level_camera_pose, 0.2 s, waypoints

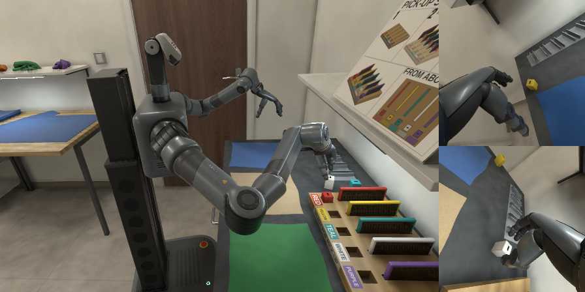R 375 509 763, 31 94 -15, 44 0 90, 46, tips 17 16 124, 26 78 124, 6 78 125, -13 40 67. L 235 427 1187, 0 100 0, -99 0 -15, 96, tips 17 13 122, 29 -106 123, 6 -107 125, -18 -107 121. Base. Camera 1379, -2 45 89, 100 5 0
R594627441531594485544500590046t500500500i500500500m500500500r500500500 L559607547500600500401500485096t500500500i500500500m500500500r500500500 B500500500

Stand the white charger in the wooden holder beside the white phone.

R595628441531594485544500590046
